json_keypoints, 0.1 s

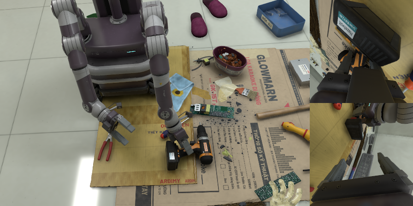R 540 50 148, 60 74 -31, -3 41 91, 94. L 558 303 51, 33 37 -87, -79 -39 -46, 54. Camera 1331 279 1335, -63 -7 -77, -1 100 -9
{"right": {"points": [468.6, -38.8, 185.8, 542.1, 26.3, 96.3, 538.3, 73.4, 200.1]}, "left": {"points": [518.8, 259.1, 155.9, 528.8, 288.7, 34.3, 587.3, 317.6, 68.4]}}

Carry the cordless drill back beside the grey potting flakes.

{"right": {"points": [468.4, -38.8, 185.7, 541.8, 26.3, 96.1, 538.2, 73.3, 199.9]}, "left": {"points": [507.2, 248.8, 146.9, 532.4, 286.6, 29.8, 584.6, 314.9, 73.4]}}
